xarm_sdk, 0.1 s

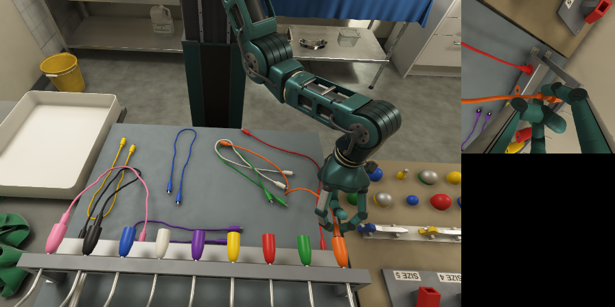R 550 299 994, 59 0 -81, 81 0 59, 21, tips 0 30 107, 12 7 150, -11 7 149. Base. Camera 780 68 1526, -61 0 -79, -3 100 3
arm.set_servo_cartesian([549.5, 299.2, 994.0, 144.0, 0.1, 89.8])
arm.set_gripper_position(124)
arm.move_thumb(0.0, 29.8, 106.7)
arm.move_index(12.4, 7.2, 149.7)
arm.move_middle(-11.3, 6.5, 149.0)
base.move(0.0, 0.0, 0.0)

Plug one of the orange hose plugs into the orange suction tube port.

arm.set_servo_cartesian([552.0, 298.8, 994.5, 143.7, 0.1, 89.7])
arm.set_gripper_position(36)
arm.move_thumb(0.0, 29.7, 106.8)
arm.move_index(-8.5, -4.5, 136.2)
arm.move_middle(9.0, -5.1, 135.0)
